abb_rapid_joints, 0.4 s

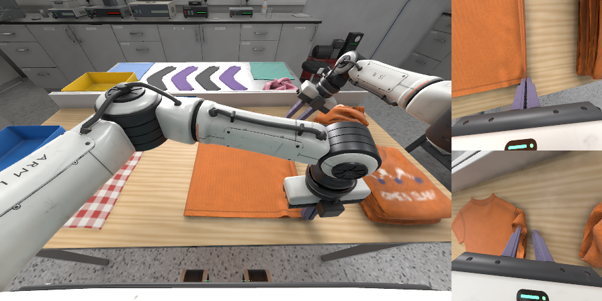R joints 90 32 -96 40 -62 77 -162, 649 -260 25, 10 41 -91, -20 -89 -42, 32. L joints 90 -16 -92 89 86 -77 107, 282 -213 23, 0 -21 -98, 1 -98 21, 3. Torso joints 261. Base. Head 0 49. Camera 148 0 428, 66 0 -75, 0 -100 0
T_ROB_R: MoveAbsJ [89.6,31.9,-96.2,40.3,-61.9,76.7,-162.5], vmax, fine, tool0;
T_ROB_R: g_MoveTo 32.4;
T_ROB_L: MoveAbsJ [89.9,-16.1,-91.7,89.5,86.3,-76.7,106.6], vmax, fine, tool0;
T_ROB_L: g_MoveTo 3.1;
Set_torso [261.3];
Set_base [0.0,0.0,0.0];
Set_head [-0.1,48.8];

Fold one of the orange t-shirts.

T_ROB_R: g_MoveTo 25.6;
T_ROB_L: g_MoveTo 4.5;
Set_head [0.0,48.7];
